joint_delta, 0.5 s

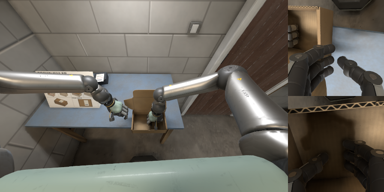R joints 84 25 -116 110 -63 -17 86, 414 -93 21, 4 2 -100, 5 100 2, 27, tips 0 -23 145, 23 21 147, 0 22 147, -23 21 147. L joints 99 44 -121 118 -47 2 67, 434 120 113, -3 -34 -94, 6 94 -34, 5, tips 0 11 144, 23 -11 146, 0 -11 146, -23 -10 146. Torso joints 787. Base. Head -3 52. Camera 126 -1 707, 62 -3 -79, -5 -100 0

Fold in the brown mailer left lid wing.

R485503488490517480486506t500494502i500498501m500500500r500500500 L440639511407629687319503t500502501i500498500m500499500r500499500 T499 E499499
